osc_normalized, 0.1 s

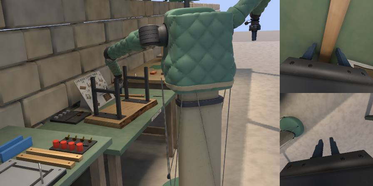R 506 -770 1222, 0 0 -100, 55 -84 0, 22. L 982 350 734, 0 0 -100, -88 47 0, 64. Base. Camera -1693 669 1491, 95 -18 -27, -21 -98 -6

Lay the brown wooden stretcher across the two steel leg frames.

[0.000, 0.000, 0.000, 0.000, 0.000, 0.000, 0.59, 0.003, -0.005, 0.000, 0.000, 0.000, 0.000, 0.57, 0.000, 0.000, 0.000]
